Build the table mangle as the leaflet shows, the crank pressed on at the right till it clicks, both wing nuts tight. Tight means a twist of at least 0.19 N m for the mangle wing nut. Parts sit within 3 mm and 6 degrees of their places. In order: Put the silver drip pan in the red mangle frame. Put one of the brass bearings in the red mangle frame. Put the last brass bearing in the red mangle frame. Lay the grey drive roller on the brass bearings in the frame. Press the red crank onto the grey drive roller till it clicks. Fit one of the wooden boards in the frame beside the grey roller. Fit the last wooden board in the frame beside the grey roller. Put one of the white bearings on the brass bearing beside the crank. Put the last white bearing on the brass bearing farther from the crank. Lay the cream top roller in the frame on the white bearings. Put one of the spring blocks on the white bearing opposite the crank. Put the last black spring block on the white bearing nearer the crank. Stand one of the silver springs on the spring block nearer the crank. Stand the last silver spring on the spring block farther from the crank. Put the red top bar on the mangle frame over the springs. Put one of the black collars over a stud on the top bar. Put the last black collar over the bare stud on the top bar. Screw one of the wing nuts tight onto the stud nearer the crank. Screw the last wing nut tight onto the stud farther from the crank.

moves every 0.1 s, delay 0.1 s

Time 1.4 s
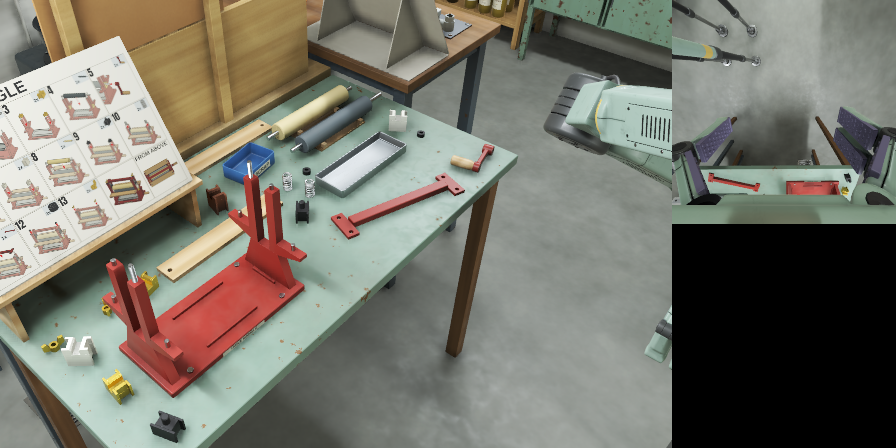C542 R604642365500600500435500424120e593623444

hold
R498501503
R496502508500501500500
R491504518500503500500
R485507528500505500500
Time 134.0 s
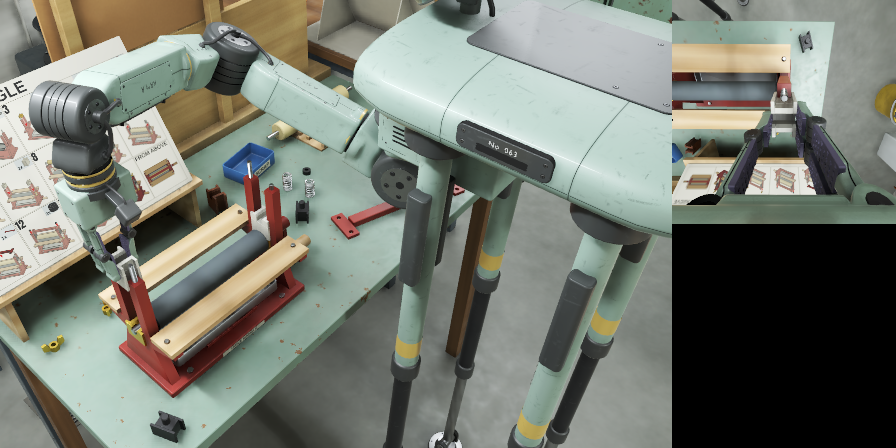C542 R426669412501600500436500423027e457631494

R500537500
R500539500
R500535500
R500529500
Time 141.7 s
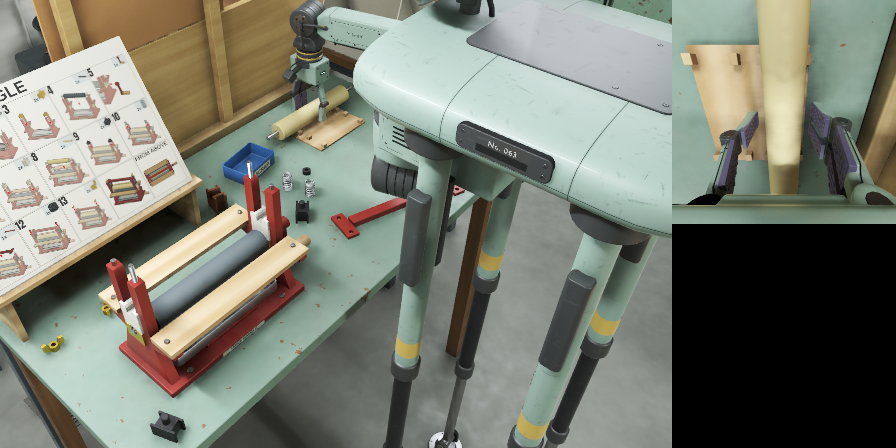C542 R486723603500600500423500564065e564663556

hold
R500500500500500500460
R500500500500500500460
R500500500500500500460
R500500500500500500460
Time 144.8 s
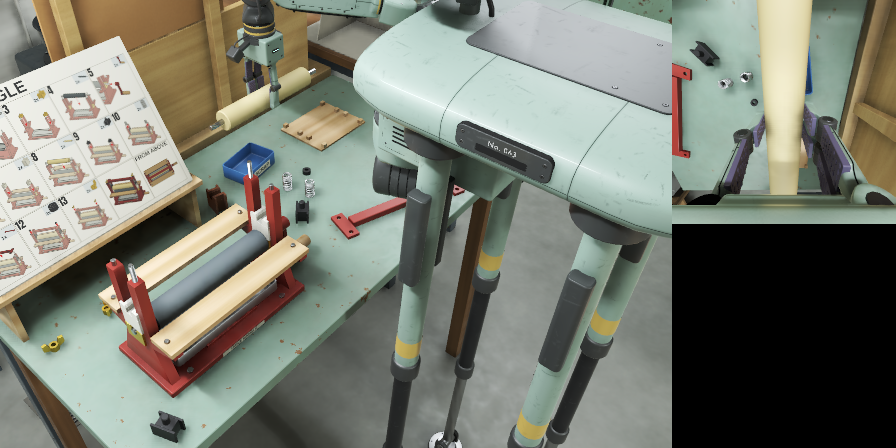C542 R462681550500600501423500564044e551637554

R477473453
R477474453
R477474452
R478474452e466483493
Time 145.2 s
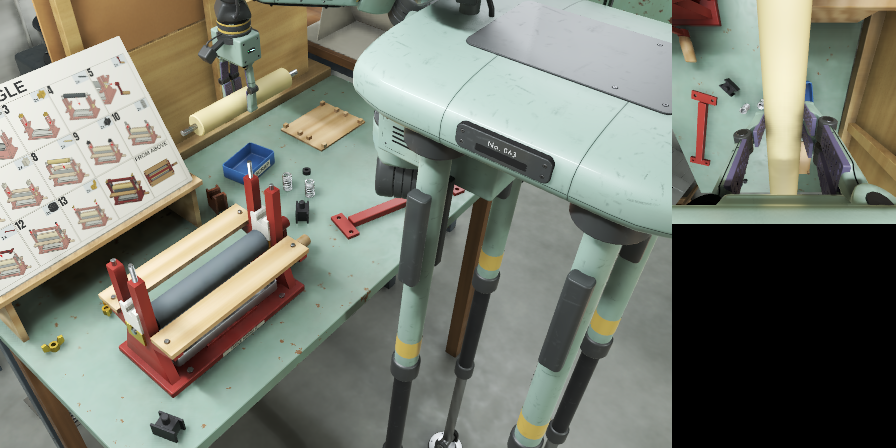C542 R453671529500600501423500564044e538628552

R478474454e461494497
R478475454e460493494
R477474454e460488489
R478474453e456492488
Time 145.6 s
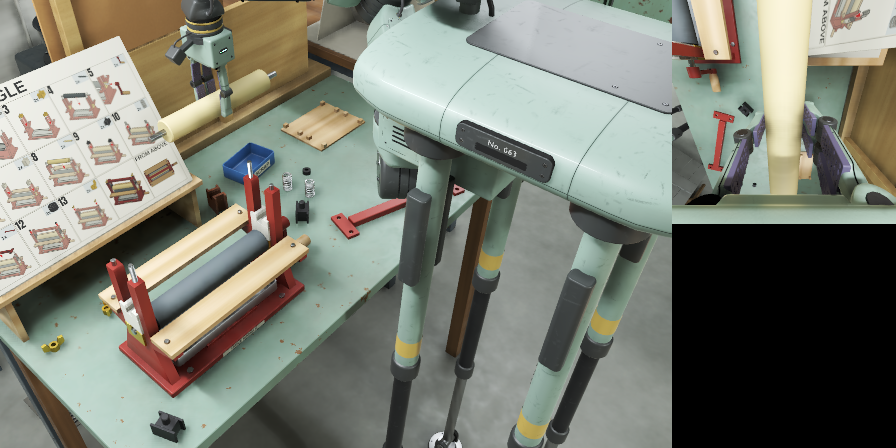C542 R444661510500600501423500564044e521623548

R479474454e457492485
R481478459e462492483
R483479463e463497484
R488485474e474500489
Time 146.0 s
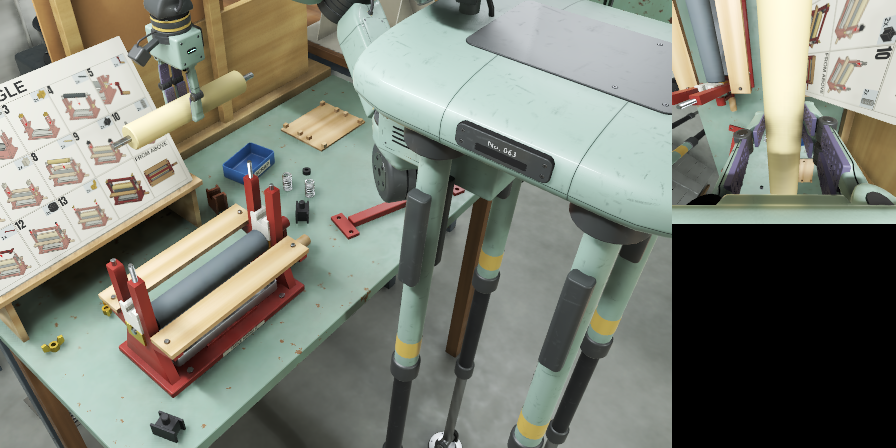C542 R436651492500600501423500564044e504621541

R492491484
R497495493
hold
hold
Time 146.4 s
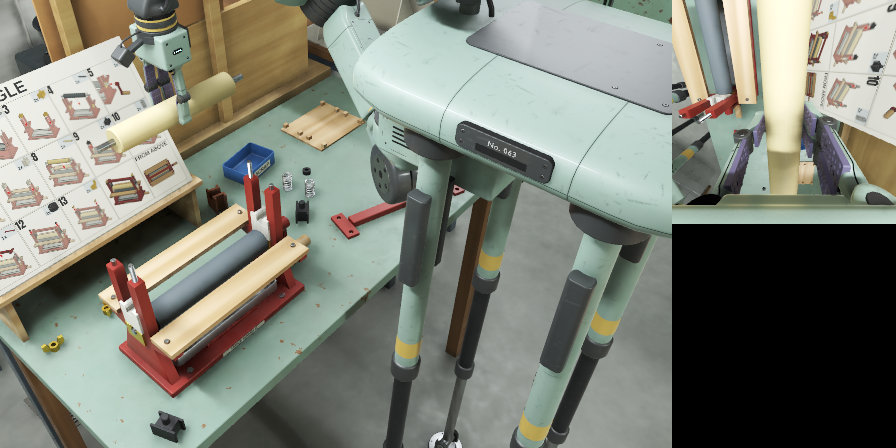C542 R434650487500600500423500564044e500620539

hold
hold
B499500500
B493500500
B481500500
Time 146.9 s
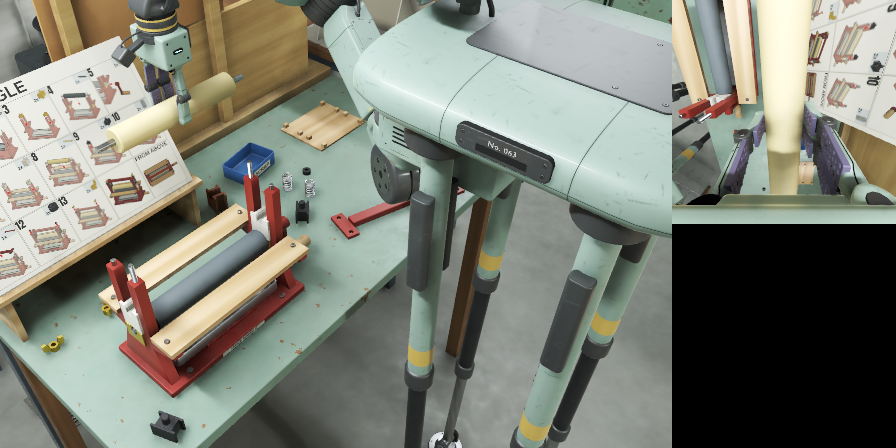C542 R434650487500600500423500564044e501620538

B468500500
B456500500
B447500500
B439500500
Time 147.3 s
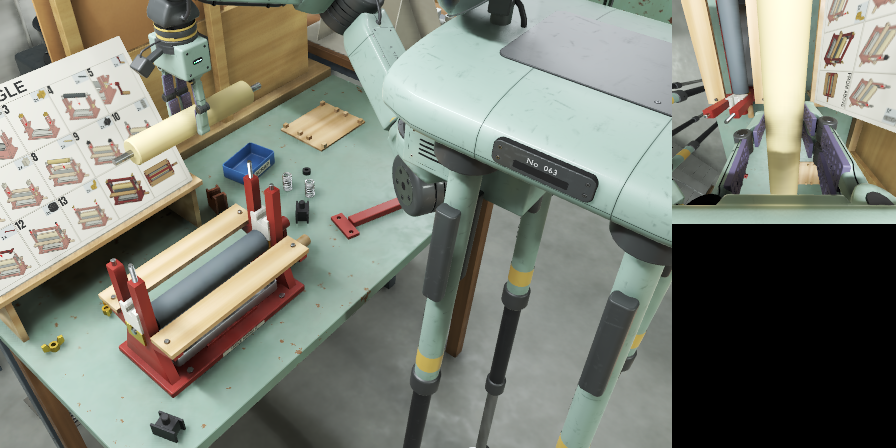C542 R447650476500600500423500564044e514620527

B436500500
B436500500
B437500500
B444500500
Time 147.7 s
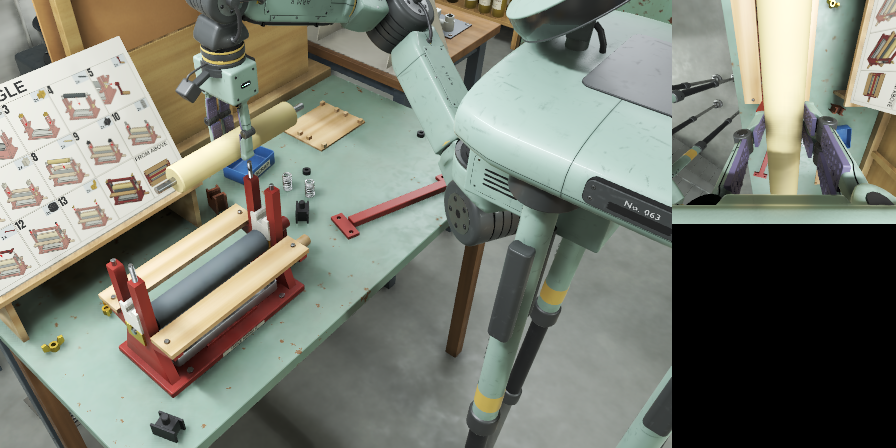C542 R469650458500600500423500564044e535620510

B452501500
B463501500
B475500500
B489500500
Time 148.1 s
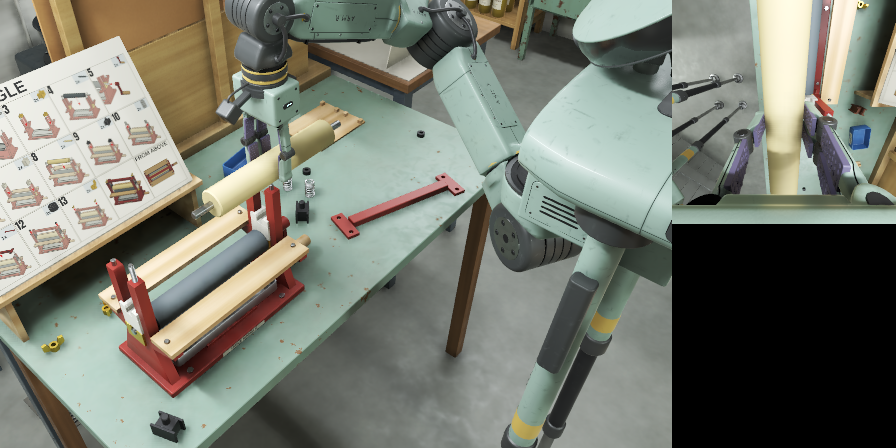C542 R481649447500600501423499564044e548620499

hold
hold
hold
hold
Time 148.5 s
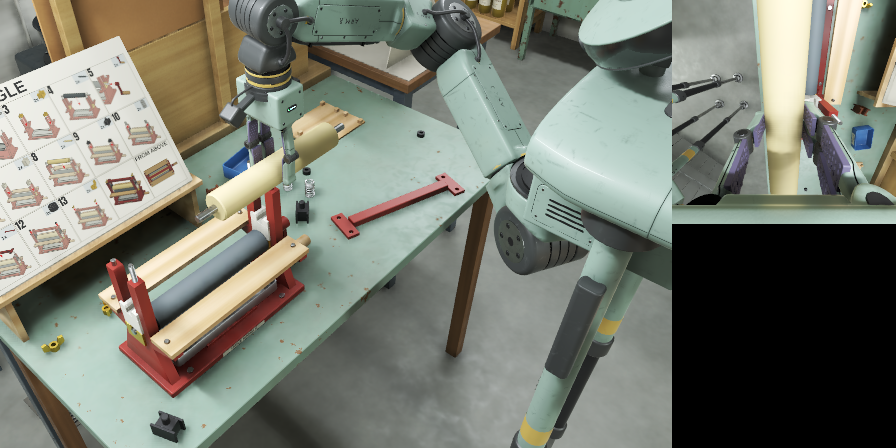C542 R481650447500600500423500564044e548620499

hold
hold
R500505500
R501512500
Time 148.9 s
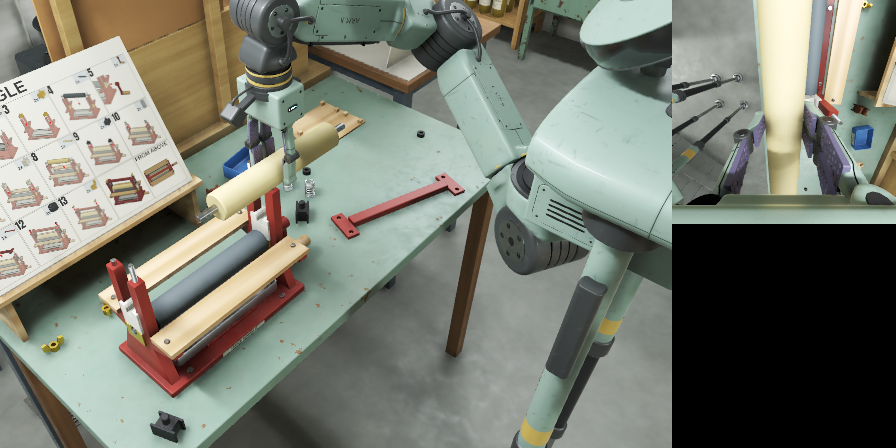C542 R481651447500600500423500564044e548621499

R501515500
R500513500
R500507500
hold
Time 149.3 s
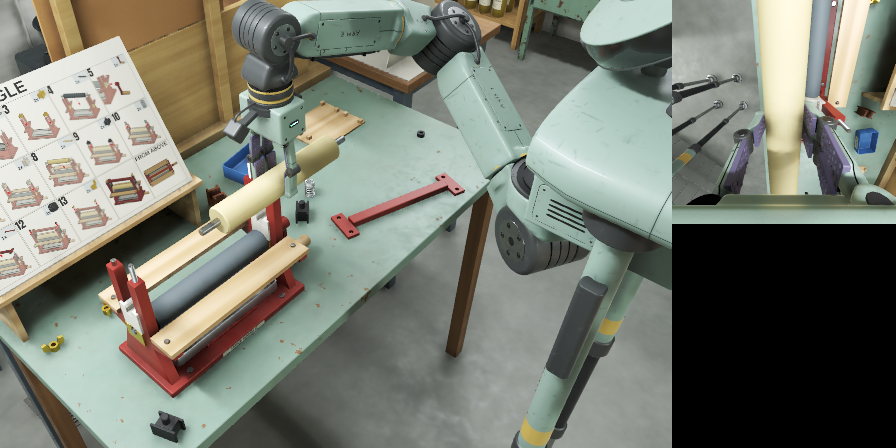C542 R481657447500600500423500564044e549623501

R501498500
hold
R500498500
R496498499
R490498497
R482498494
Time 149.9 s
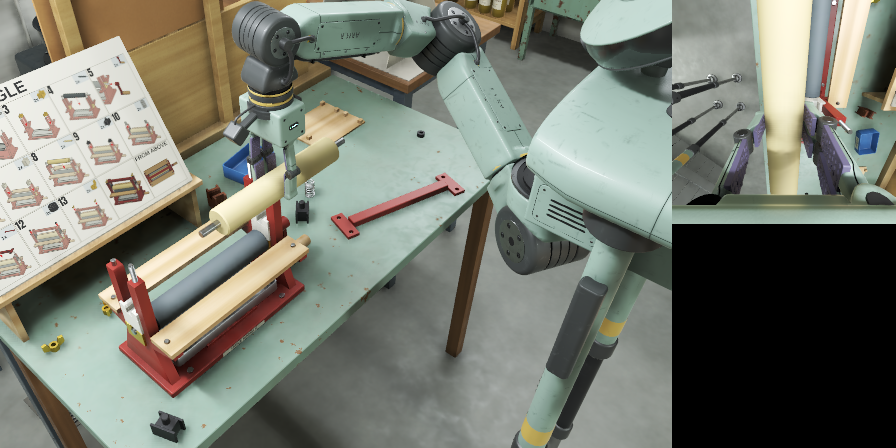C542 R480657447500600500423500564044e547624500

R474498493
R469499492
R468499491
R469499491
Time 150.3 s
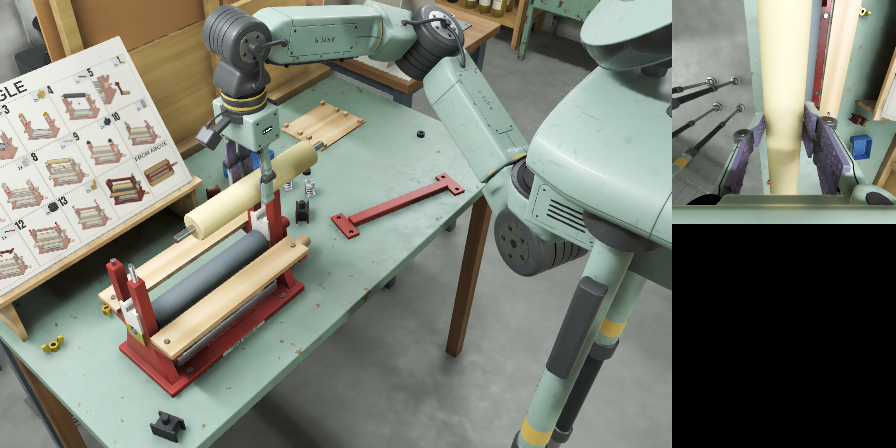C542 R469658444501600500423500564044e537623494

R468499491
R468499491
R470500492
R477504494
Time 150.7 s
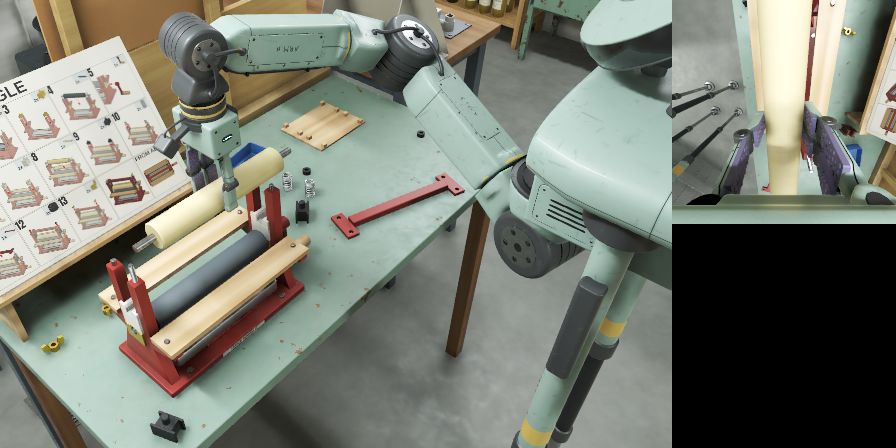C542 R455658440501600500423500564044e526624485

R484509496
R492513498
R498516499
R501520500
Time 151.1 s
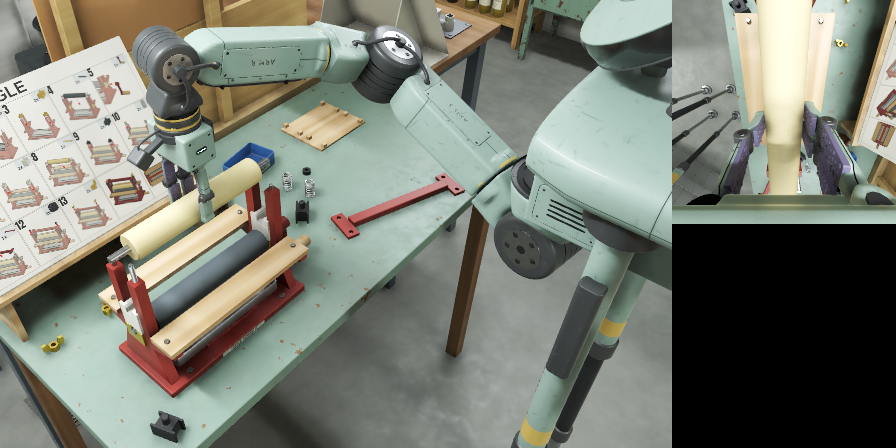C542 R449664438500600500423500564044e523627484

R501525500
R501531500
R500534500
R500530500
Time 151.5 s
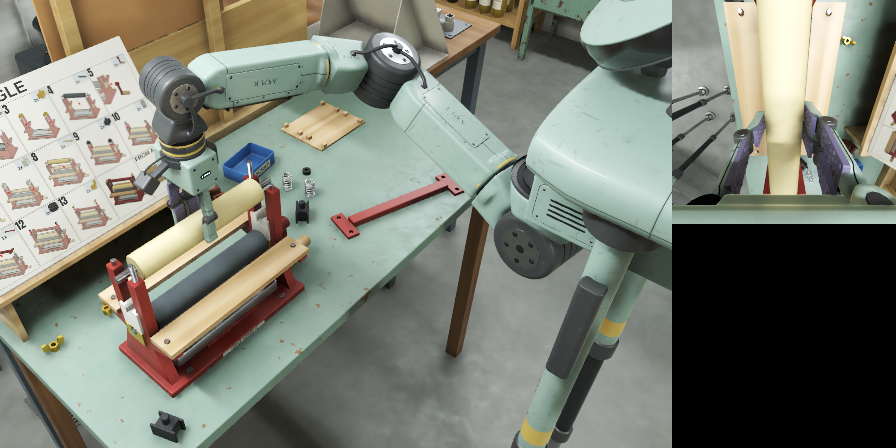C542 R450676438500600501423500564044e523633488

R500521499
R501514500
R501510500
R501509500
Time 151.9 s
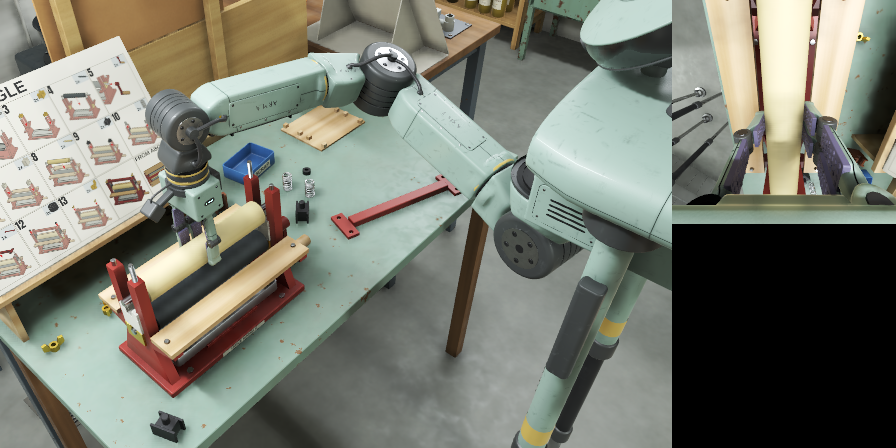C542 R450686438500600501423500564044e523637490

R500509500
R500507500
R500504499
hold
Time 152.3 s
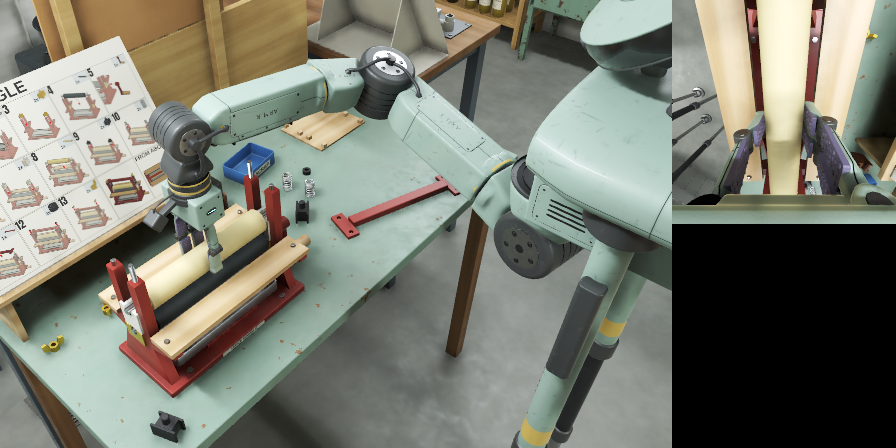C542 R450690438500600501423500564044e523639490

R501498500499500500500
hold
hold
R500500500500500500511
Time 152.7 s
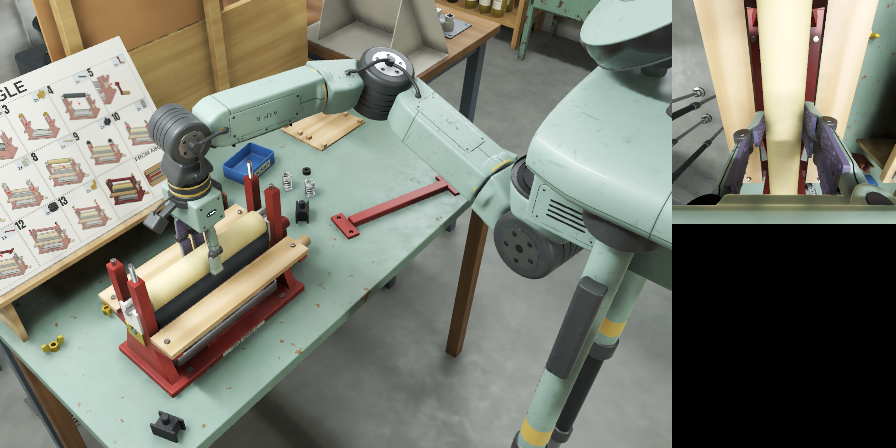C542 R450691438501600500423500564044e522639490

hold
hold
hold
hold
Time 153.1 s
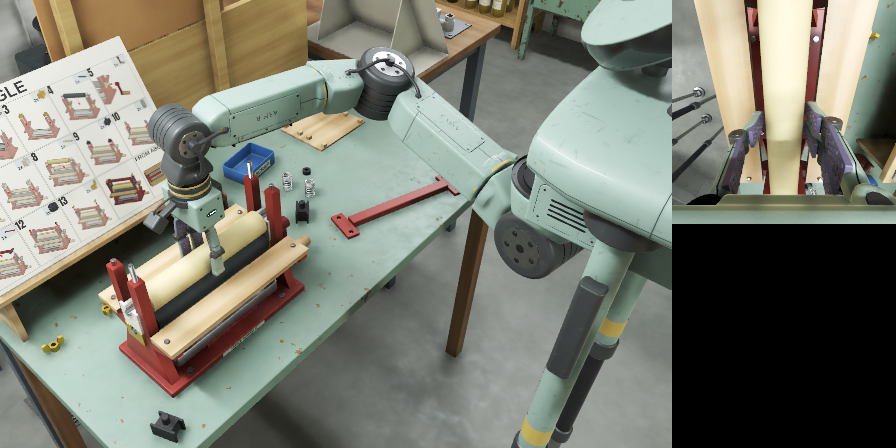C542 R450690438500600500423500564055e522639490

hold
hold
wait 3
R500492500
R500484500
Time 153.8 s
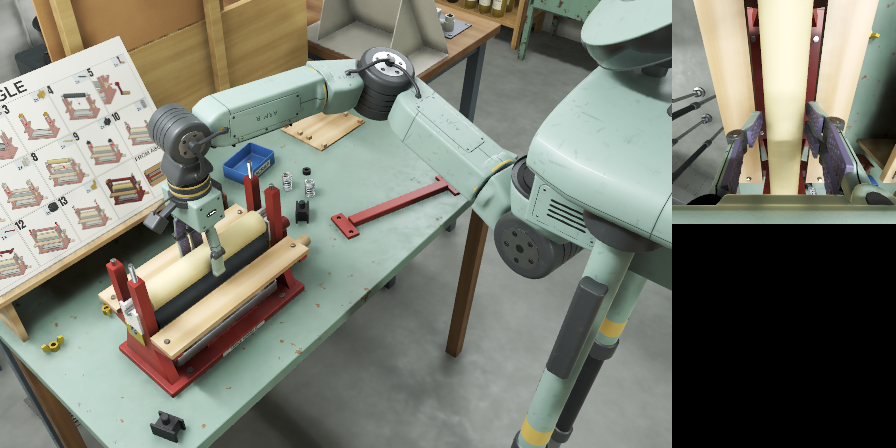C542 R450690438501600500423500564055e522638490

R499478497500502500500
R498477494500505500500
R497477489500509500500
R496479486500513500500
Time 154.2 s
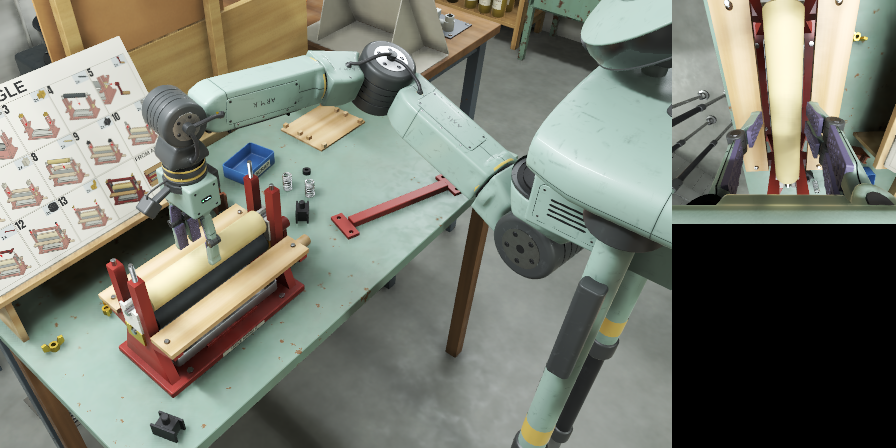C542 R449680436500600500428500569055e522634486

R495478483500515500500
R494477481500517500493
R495478482500516500500
R496482485500513500500
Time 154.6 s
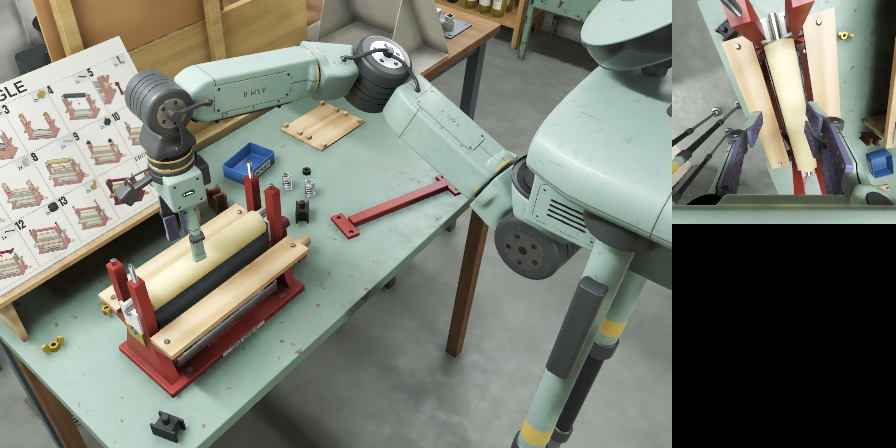C542 R447671428501600500446500584049e519628479

R497487489500509501500
R498492494500506501500
R499496497
hold
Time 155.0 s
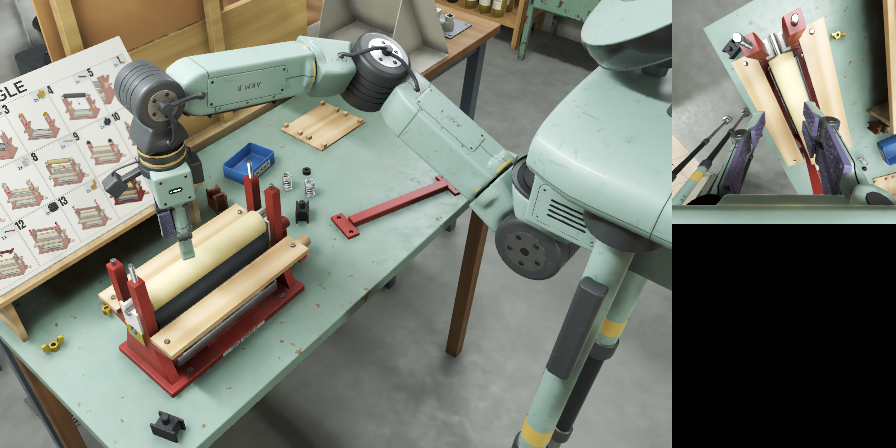C542 R446667425500600500454500589048e518626476

hold
hold
B498503500
B490510500
B480519500
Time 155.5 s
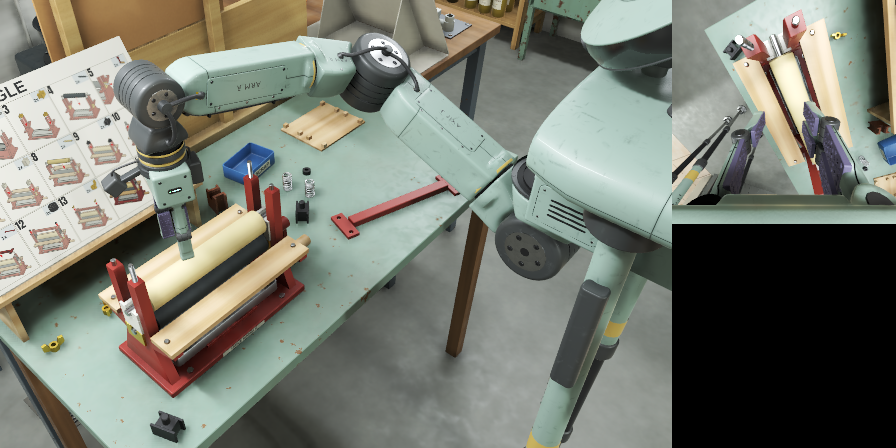C542 R446667423500600500454500589048e518626474

B473526500
B473526500
B479520500
hold
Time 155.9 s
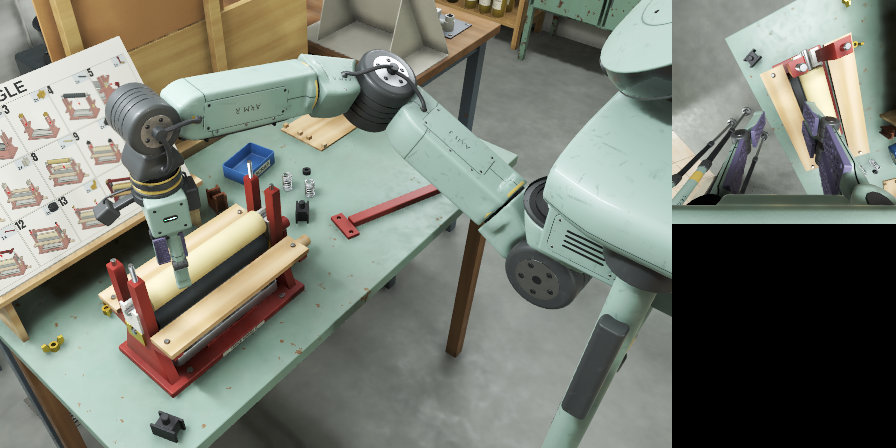C542 R448667407500600500454500589048e520626459

hold
hold
hold
R500500499
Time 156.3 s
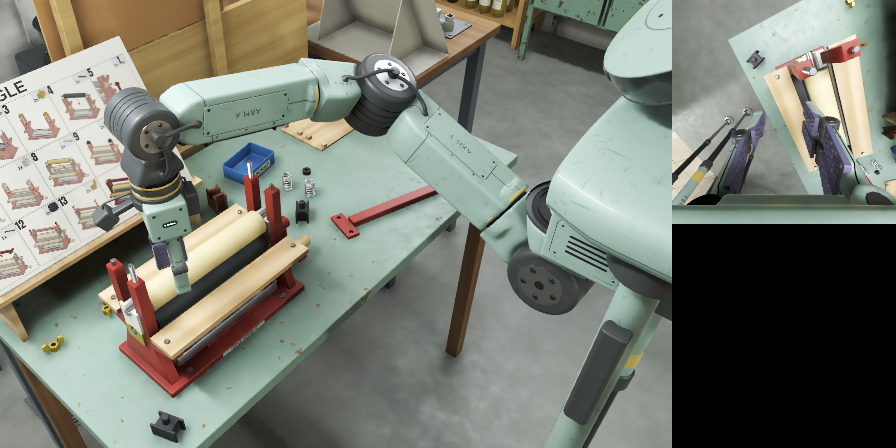C542 R448667408500600500454500589048e520626459

hold
hold
R501502497500502500500
R503505494500504500500
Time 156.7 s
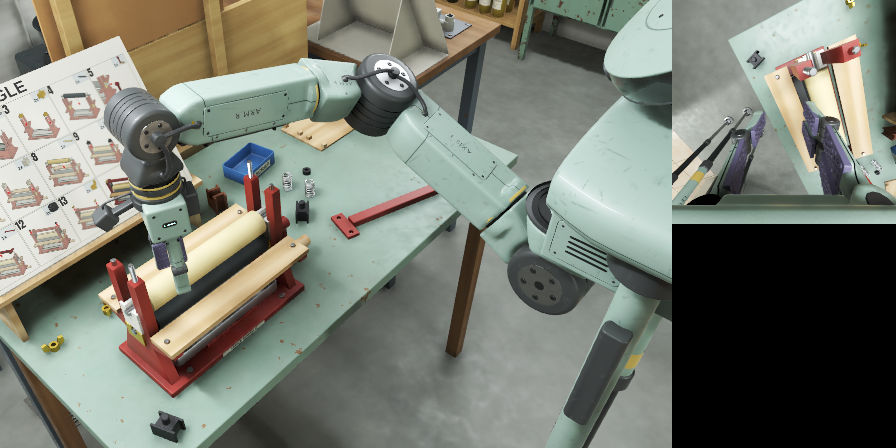C542 R448667408500600500455500589048e520626459

R506511489500507500500e497507502
R508516484500511500500e494514503
R510520478500514500500e494512501
R511523475500517500500
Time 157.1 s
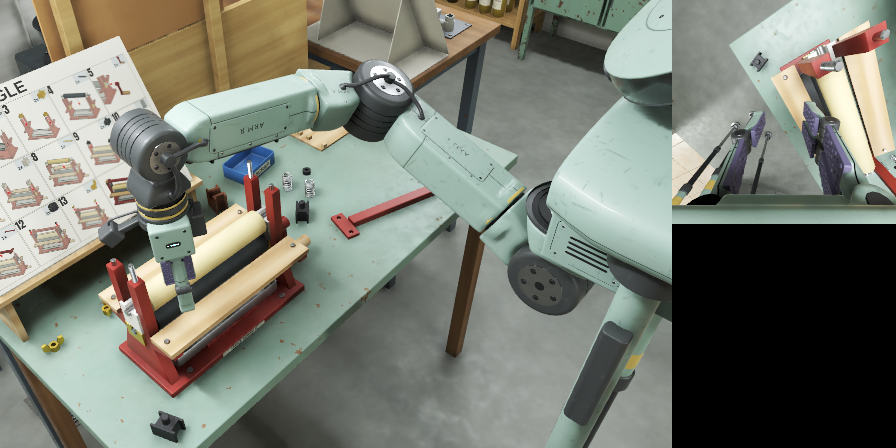C542 R451673401500600500469500595048e518630460

R513524474500518500500e494507498
R513525473499518500500e490515498
R512525473499518500500e490515497
R510525475500518500500
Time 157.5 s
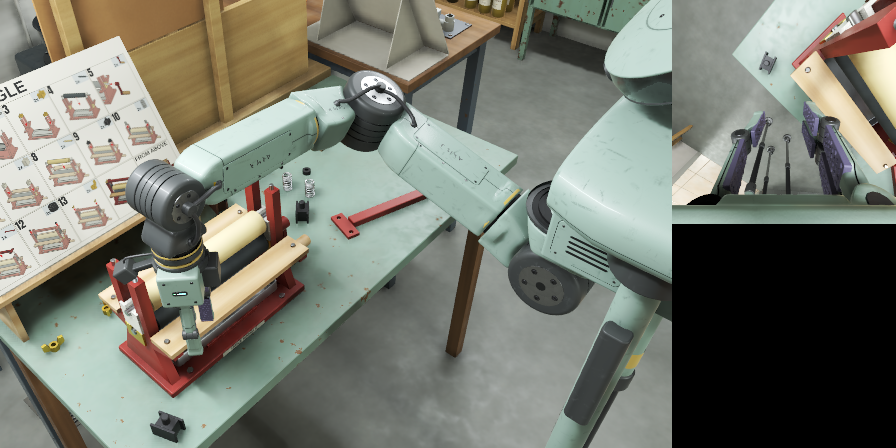C542 R457684390500600500495500600048e515634458

R503524479500516500500
R493523482499516500500
R480524488499515500500
R469524492500514500500
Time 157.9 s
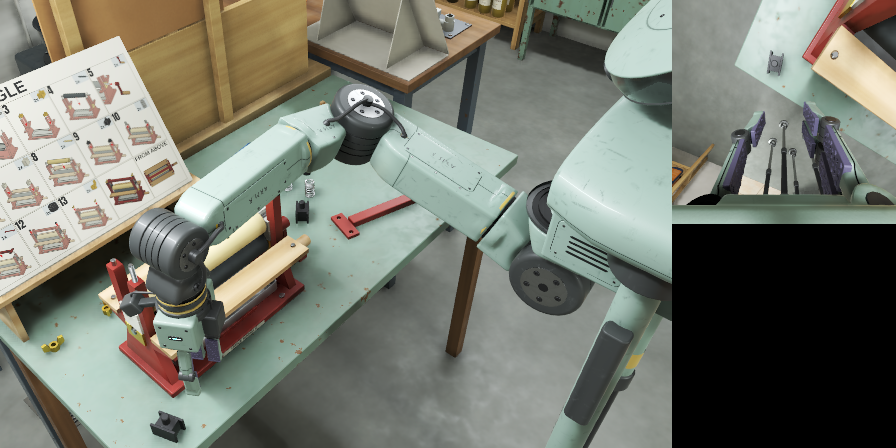C542 R454694382500600500519500598048e510637453

R466521496500512500500
R468517498500510500500
R476511500500506500500
R485507500500503501500
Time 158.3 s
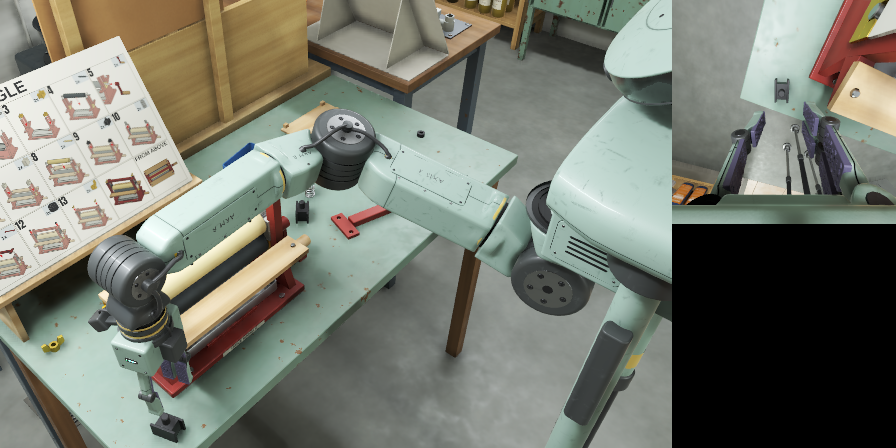C542 R442702381501600500533499594048e505642445

R493503500500502501500
hold
hold
hold
R500503501
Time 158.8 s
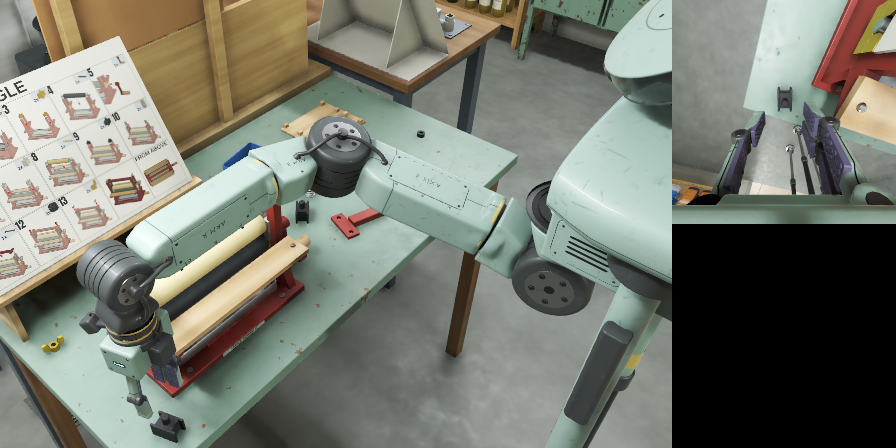C542 R440703381500600500535500594048e504643444

R500507501
R500513501
R500518500500499501500
R500521500
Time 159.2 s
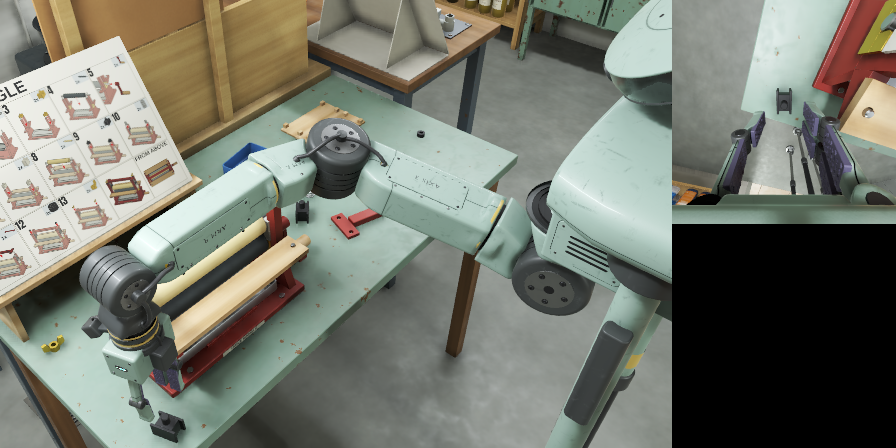C542 R440708381500600500534500594048e504645445

R500521501
R500522501
R500521500
R500520500
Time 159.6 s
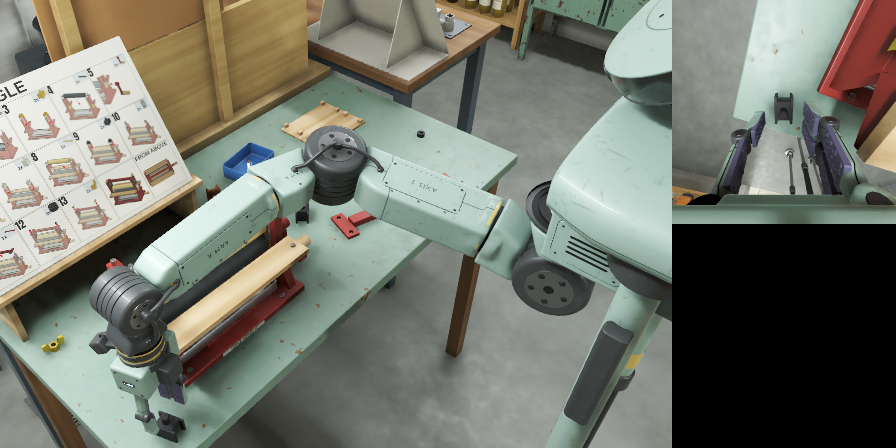C542 R440717381499600500534500594048e503649446

R500519500
R500513500
R500507499
R500503500
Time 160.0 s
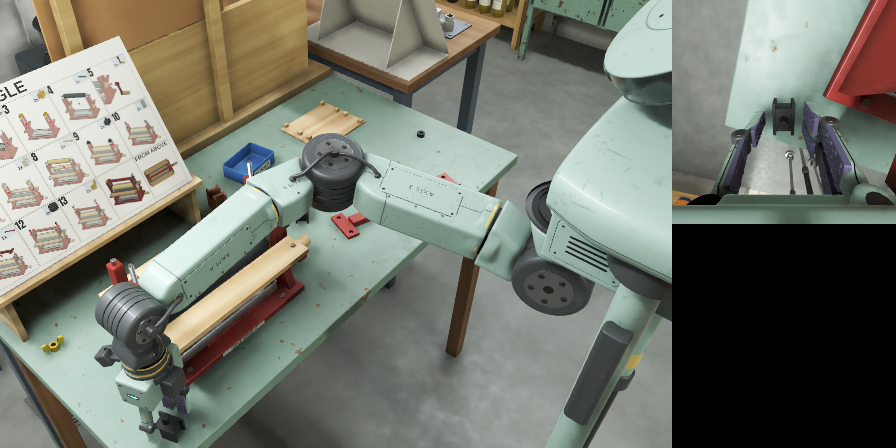C542 R440723381499600500534500594048e503652446

hold
hold
R500500500500500500460
R500500500500500500460
R500500500500500500460
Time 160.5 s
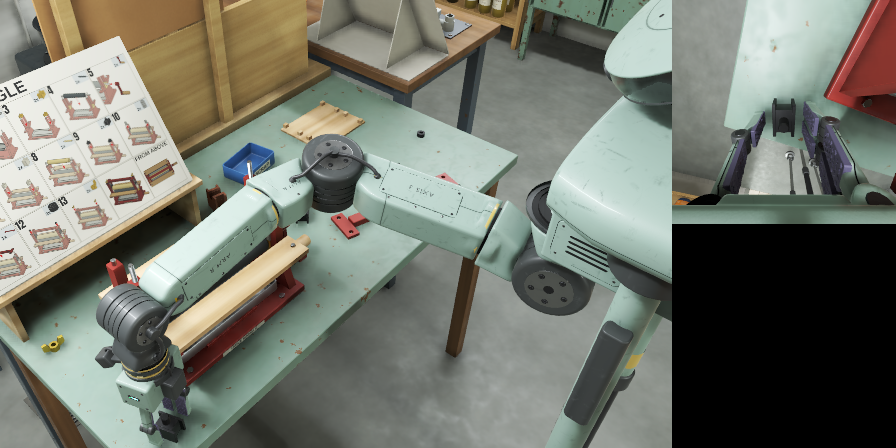C542 R440723381499600500534500594047e503652446

R500500500500500500460
R500500500500500500462
hold
hold
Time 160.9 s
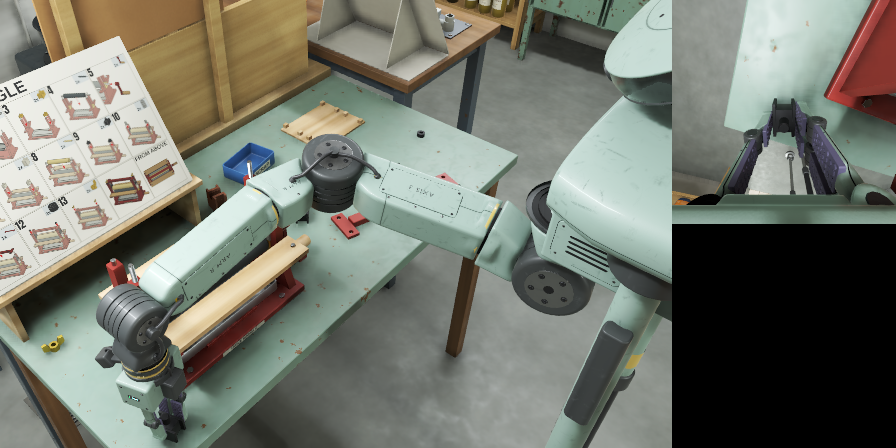C542 R440723381499600500534500594027e503652446

hold
hold
hold
hold
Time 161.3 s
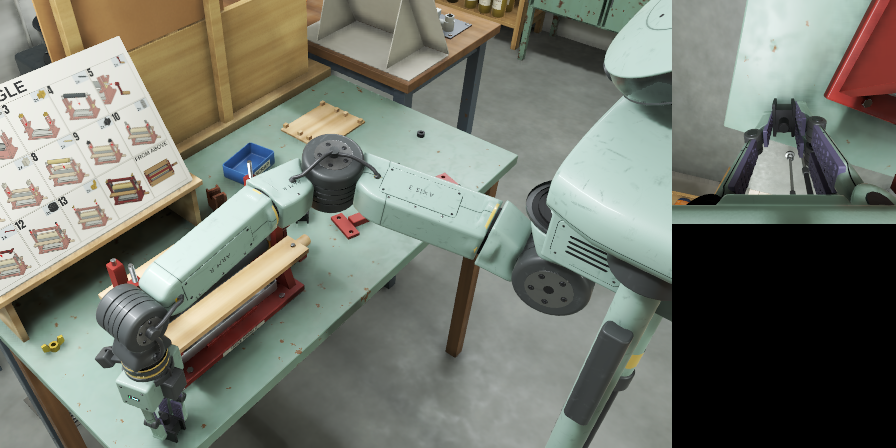C542 R440723381499600500534500594027e503652446

hold
R500495500
R500490500
R500481500
R500472500
R500462500
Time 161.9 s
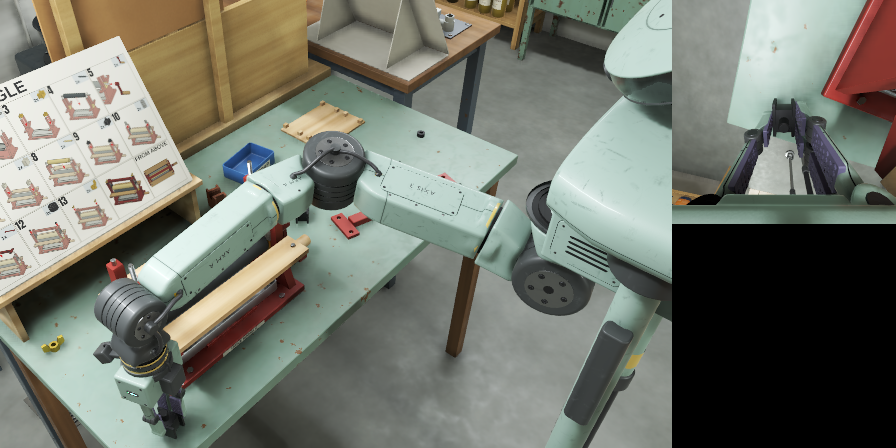C542 R440717381499600500534500594027e503649446

R500458500
R500456499
R500456500
R501455500
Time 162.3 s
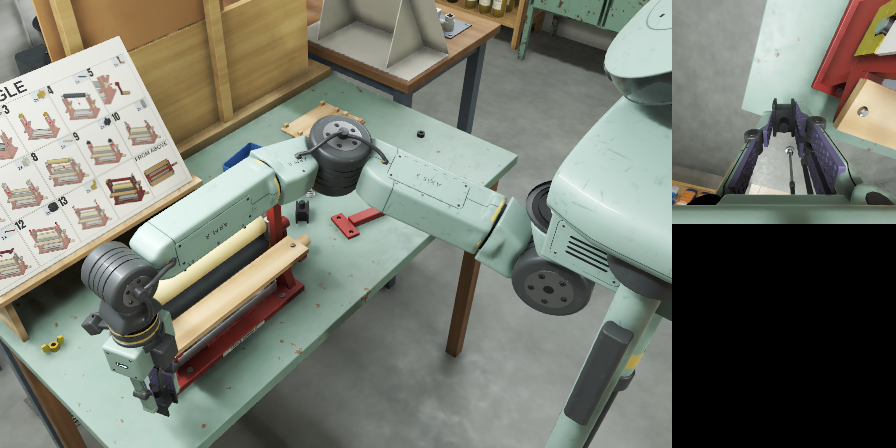C542 R440699381499600500534500594027e505640444

R501457500
R500456500
R500457500
R500456500
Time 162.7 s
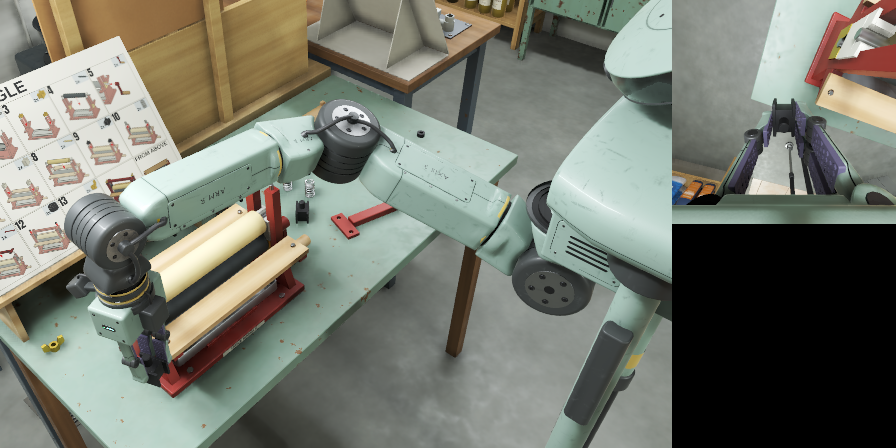C542 R440680381499600500534500594027e507632440

R500456500
R500456500500500500500
R500458500
R499462505500502500500
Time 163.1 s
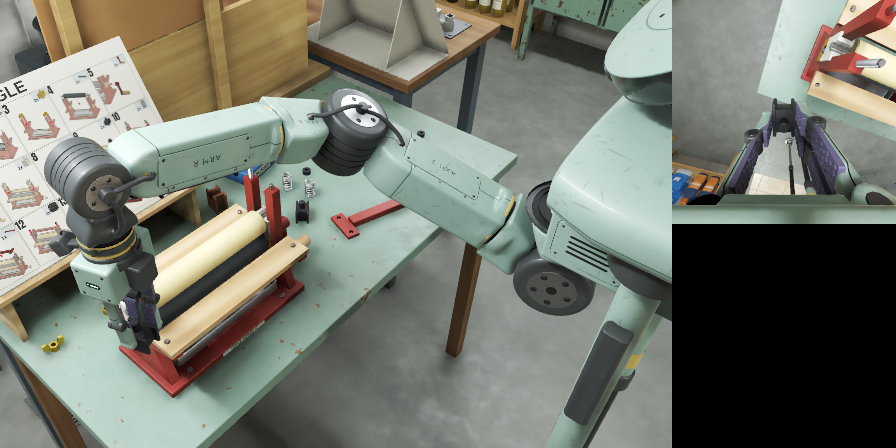C542 R440661381499600500534500594027e509625434

R496469512500504500500
R491482523500507500500
R487492532501510500500
R483501541501514501500
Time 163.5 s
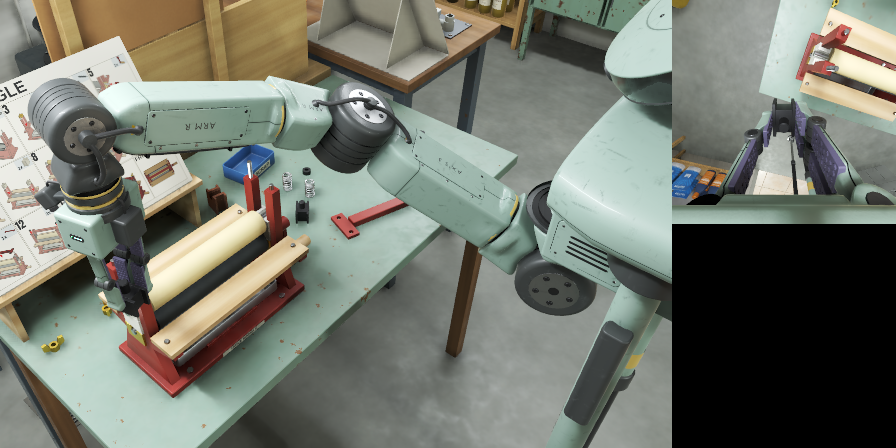C542 R437650388500600500541501591027e510622432

R482506546500515501500
R483509543500513501500
R485507536500511501500
R489505526501509501500
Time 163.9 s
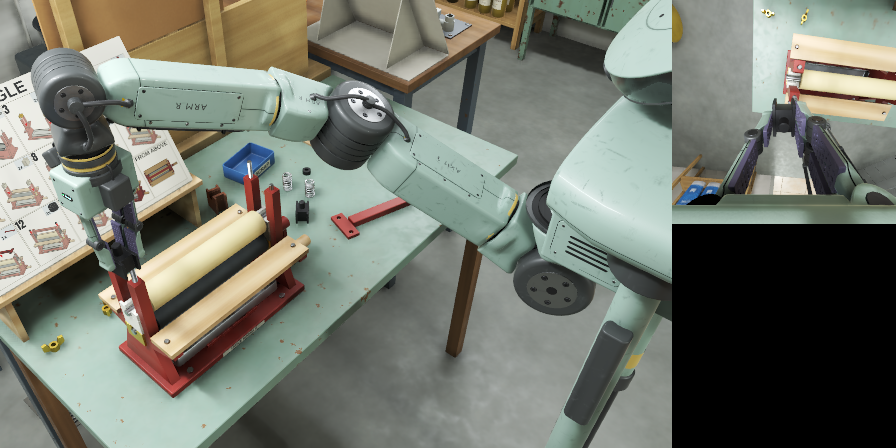C542 R430653406499600500558501581027e509624436

R494503515501505500500
R498501507501502500500
R499500502500501500500
R500500500
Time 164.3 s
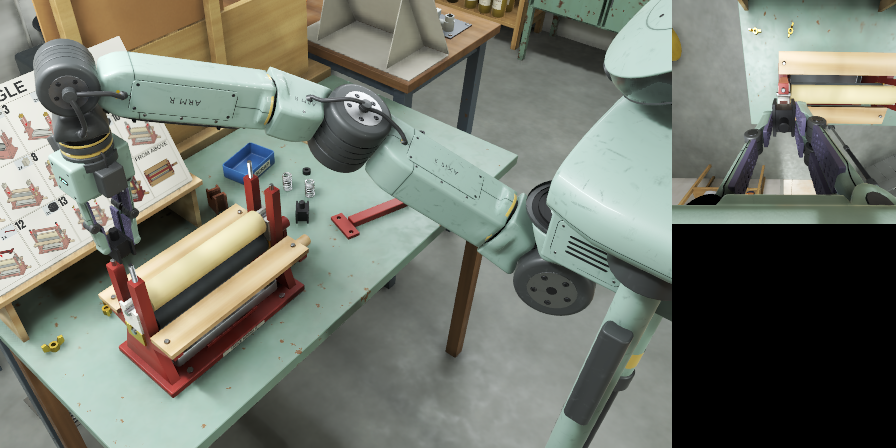C542 R427654412498600501564500577027e509625436

hold
hold
R500502499
R499506499
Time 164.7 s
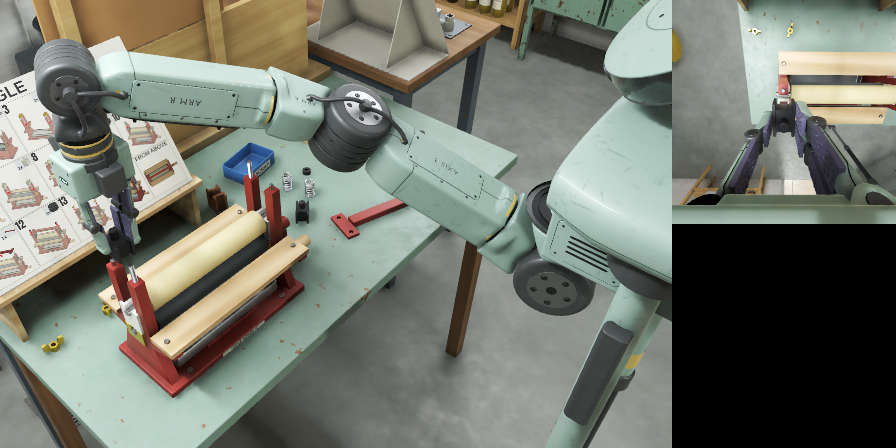C542 R427654412498600500564501577027e509625436

R499512499
R499517500
R500519500
R500519500
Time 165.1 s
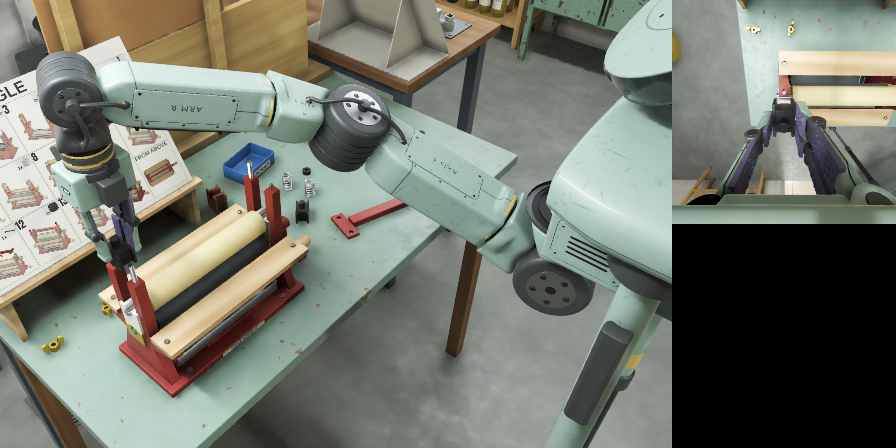C542 R427659411498600500564501577027e509627440

R500515500
R500511499
R500514500
R500521500
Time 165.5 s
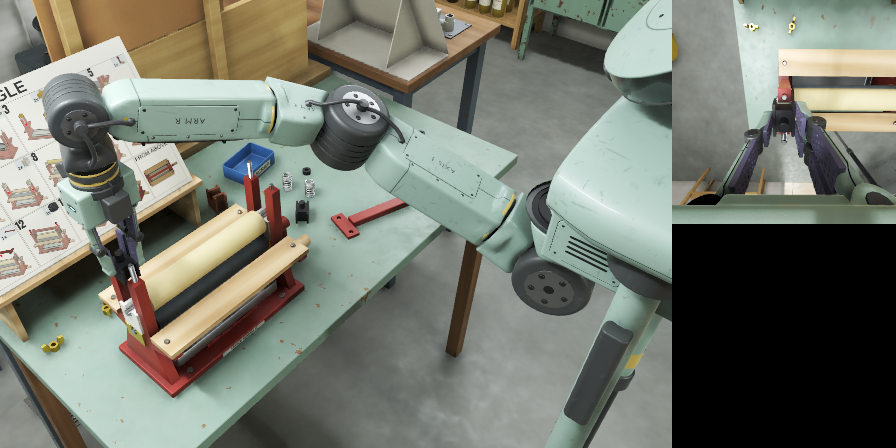C542 R427666411498600500564501577027e509630443

R500527500
R500529500
R500525501
R500519500
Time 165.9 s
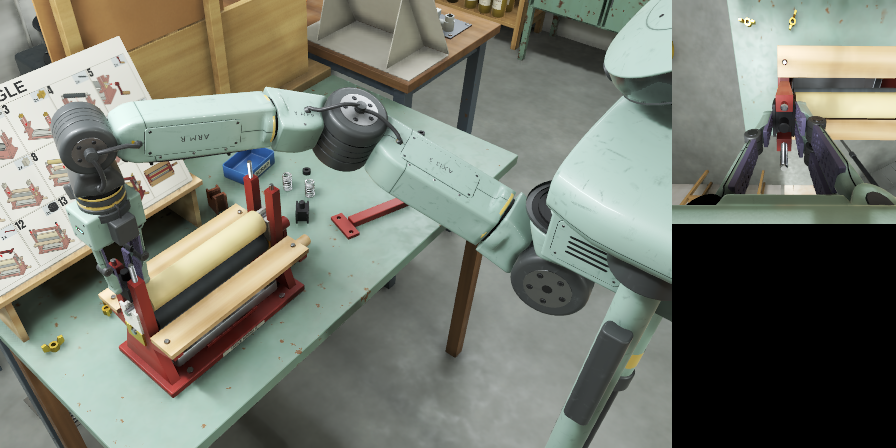C542 R427677411499600501564501577027e509634447

R500511500
R500506500
hold
hold
